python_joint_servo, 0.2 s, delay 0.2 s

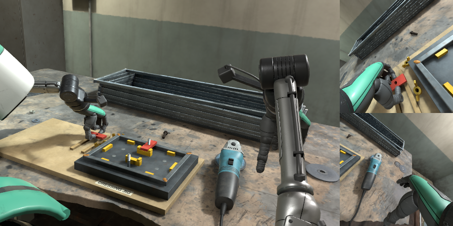R joints 108 66 -51 96 76 -91 23, 609 -346 203, 0 1 -100, 100 5 0, 96, tips 15 -12 123, 21 106 124, 4 106 125, -13 107 122, -28 104 102. L joints 123 55 -100 99 64 -68 62, 671 247 26, -1 -1 -100, -98 -21 1, 10, tips 18 -28 106, 18 -64 108, 6 -43 68, -10 -40 61, -21 -39 55. Torso joints 73. Base. Camera 6 -509 500, 77 53 -35, 59 -80 7
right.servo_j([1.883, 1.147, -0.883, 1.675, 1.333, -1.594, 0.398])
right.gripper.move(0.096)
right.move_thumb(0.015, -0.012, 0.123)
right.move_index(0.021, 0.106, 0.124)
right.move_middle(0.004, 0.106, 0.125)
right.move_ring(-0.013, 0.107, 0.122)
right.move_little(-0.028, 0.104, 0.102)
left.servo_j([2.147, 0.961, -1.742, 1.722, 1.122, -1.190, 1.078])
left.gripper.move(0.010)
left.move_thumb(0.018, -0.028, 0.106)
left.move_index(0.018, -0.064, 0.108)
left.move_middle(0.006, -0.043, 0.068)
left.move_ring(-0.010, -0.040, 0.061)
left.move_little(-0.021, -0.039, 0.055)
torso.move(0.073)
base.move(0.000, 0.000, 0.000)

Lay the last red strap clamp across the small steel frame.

right.servo_j([1.881, 1.147, -0.884, 1.675, 1.333, -1.591, 0.397])
left.servo_j([2.235, 0.949, -1.707, 1.718, 1.241, -1.230, 0.943])
left.gripper.move(0.000)
left.move_thumb(0.018, -0.035, 0.104)
left.move_index(0.020, -0.055, 0.104)
left.move_middle(0.006, -0.043, 0.064)
left.move_ring(-0.010, -0.041, 0.057)
left.move_little(-0.021, -0.041, 0.052)
